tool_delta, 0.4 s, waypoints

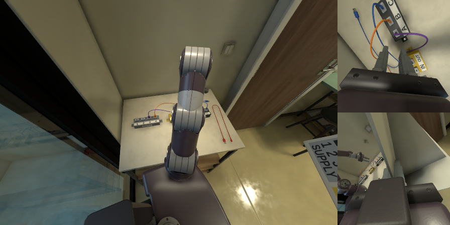R 585 414 -144, 10 22 97, 85 49 -20, 7. L 158 594 561, 21 97 13, -51 22 -83, 29. Base. Head 70 52. Camera 747, 0 79 62, 100 0 0

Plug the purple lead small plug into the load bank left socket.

R500499499501502500493 L508470463501462558500 B500500500 E500500
